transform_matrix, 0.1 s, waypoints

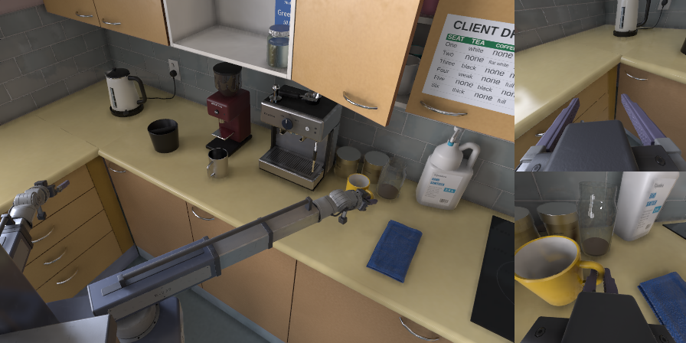R 349 -1039 955, 36 -79 -50, -91 -42 -1, 11. L 680 171 965, 89 0 -46, 0 -100 0, 80. Camera -498 -420 1906, 75 -15 -65, -20 -98 0
right matrix: 0.202 -0.909 0.364 0.349 -0.458 -0.416 -0.785 -1.039 0.866 -0.009 -0.501 0.955; gripper: 0.011
left matrix: 0.461 -0.001 0.888 0.680 -0.003 -1.000 0.000 0.171 0.888 -0.003 -0.461 0.965; gripper: 0.080

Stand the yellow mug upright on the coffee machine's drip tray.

right matrix: 0.209 -0.909 0.360 0.349 -0.458 -0.417 -0.785 -1.039 0.864 0.000 -0.503 0.955; gripper: 0.000
left matrix: 0.469 -0.001 0.883 0.680 -0.002 -1.000 -0.001 0.170 0.883 -0.001 -0.469 0.966
